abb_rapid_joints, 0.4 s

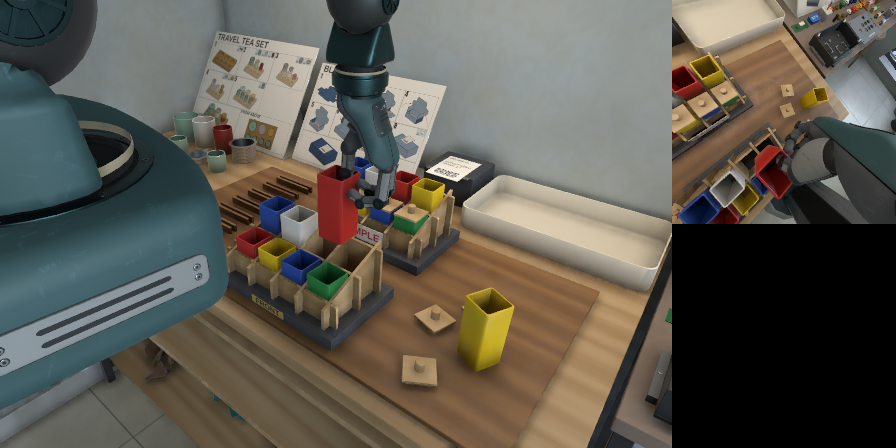R joints -11 27 131 22 84, 416 107 217, -18 58 -80, 24 -76 -60, 0, tips 19 58 117, 24 69 102, 4 71 109. Torso joints 748. Base. Camera 19 -326 498, 57 64 -51, 75 -67 0
MoveAbsJ [-11.2,27.3,130.6,21.9,83.9], vmax, fine, tool0;
g_MoveTo 0.0;
Set_thumb [19.0,57.7,117.2];
Set_index [23.6,68.8,102.0];
Set_middle [3.7,70.9,109.0];
Set_torso [747.8];
Set_base [0.0,0.0,0.0];

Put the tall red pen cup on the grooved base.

MoveAbsJ [-16.9,30.1,128.6,20.8,92.4], vmax, fine, tool0;
Set_thumb [19.9,64.0,113.5];
Set_index [23.5,67.8,101.8];
Set_middle [3.7,69.2,108.8];
